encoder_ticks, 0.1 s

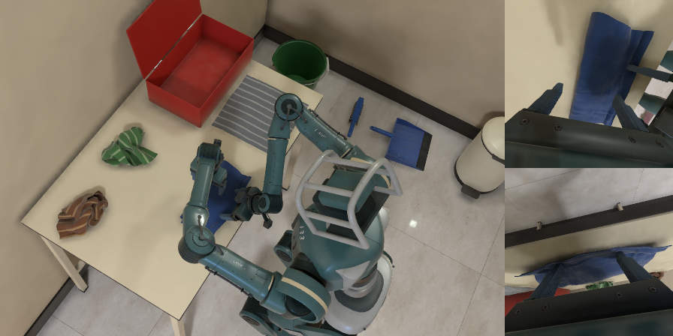R joints 107 11 -117 129 -128 82 -54, 391 -19 17, 65 1 -76, -2 100 0, 96. L joints 106 8 -102 79 -74 83 -22, 480 -16 81, 1 0 -100, -100 0 -1, 92. Torso joints 263. Base. Camera 43 686 1758, 18 -44 -88, -87 -50 7
3265,2169,716,3514,589,2981,1430,96,3249,2142,883,2949,1211,2993,1799,92,263,0,0,2048

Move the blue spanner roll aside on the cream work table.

3262,2165,713,3516,593,2983,1431,96,3249,2141,883,2947,1211,2993,1798,92,263,0,0,2048
